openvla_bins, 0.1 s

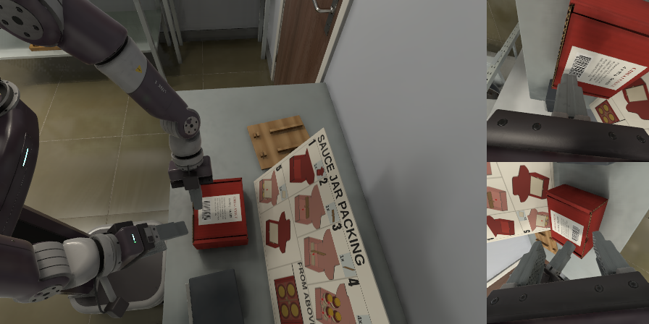R -156 159 539, 58 3 82, -68 56 46, 70. L -116 104 647, 6 84 54, 99 -14 9, 0. Base. Camera 734, 1 -49 -87

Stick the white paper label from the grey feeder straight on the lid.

128 128 128 128 128 128 191 130 113 124 128 124 121 109 128 128 128
